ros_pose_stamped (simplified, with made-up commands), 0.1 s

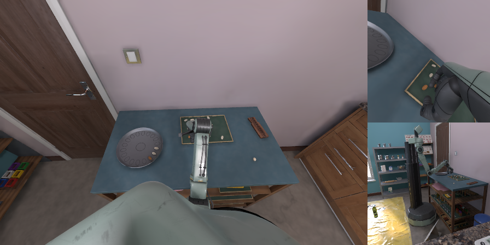R 393 435 886, -3 -5 -100, 45 89 -6, 14, tips 22 33 129, 23 79 131, 8 53 90, -14 48 79. Base. Camera 75 63 1602, 37 53 -76, 82 -58 0
pose: {position: {x: 0.3935, y: 0.4346, z: 0.8862}, orientation: {x: -0.231, y: -0.972, z: 0.030, w: 0.010}}
gripper: {position: 0.0137}
thumb: {thumb_x: 0.0219, thumb_y: 0.0332, thumb_z: 0.1287}
index: {index_x: 0.0232, index_y: 0.0794, index_z: 0.1305}
middle: {middle_x: 0.0079, middle_y: 0.0526, middle_z: 0.0897}
ring: {ring_x: -0.0136, ring_y: 0.0485, ring_z: 0.0794}
base: {forward: 0.0000, left: 0.0000, turn_left: 0.000}

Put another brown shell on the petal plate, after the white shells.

pose: {position: {x: 0.4302, y: 0.4187, z: 0.8861}, orientation: {x: -0.205, y: -0.978, z: 0.028, w: 0.004}}
gripper: {position: 0.0139}
thumb: {thumb_x: 0.0219, thumb_y: 0.0329, thumb_z: 0.1287}
index: {index_x: 0.0227, index_y: 0.0794, index_z: 0.1304}
middle: {middle_x: 0.0077, middle_y: 0.0527, middle_z: 0.0892}
ring: {ring_x: -0.0136, ring_y: 0.0485, ring_z: 0.0795}
base: {forward: 0.0001, left: 0.0000, turn_left: 0.000}
